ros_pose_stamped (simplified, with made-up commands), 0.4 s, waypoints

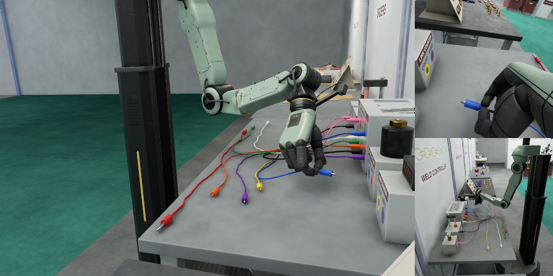R 477 -393 51, 34 -10 -94, -53 -84 -10, 0, tips 22 44 129, 25 64 131, 8 53 80, -13 50 72. Base. Camera 410 -1217 364, -23 94 -25, 97 23 -5
pose: {position: {x: 0.4772, y: -0.3933, z: 0.0515}, orientation: {x: 0.943, y: -0.281, z: 0.179, w: 0.001}}
gripper: {position: 0.0000}
thumb: {thumb_x: 0.0218, thumb_y: 0.0441, thumb_z: 0.1289}
index: {index_x: 0.0249, index_y: 0.0642, index_z: 0.1310}
middle: {middle_x: 0.0083, middle_y: 0.0529, middle_z: 0.0798}
ring: {ring_x: -0.0134, ring_y: 0.0500, ring_z: 0.0715}
base: {forward: 0.0000, left: 0.0000, turn_left: 0.000}

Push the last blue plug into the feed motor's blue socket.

pose: {position: {x: 0.5148, y: -0.3489, z: 0.0424}, orientation: {x: 0.972, y: -0.148, z: 0.177, w: -0.040}}
gripper: {position: 0.0002}
thumb: {thumb_x: 0.0229, thumb_y: 0.0491, thumb_z: 0.1269}
index: {index_x: 0.0259, index_y: 0.0597, index_z: 0.1286}
middle: {middle_x: 0.0083, middle_y: 0.0534, middle_z: 0.0783}
ring: {ring_x: -0.0134, ring_y: 0.0510, ring_z: 0.0701}
base: {forward: 0.0001, left: 0.0000, turn_left: 0.000}
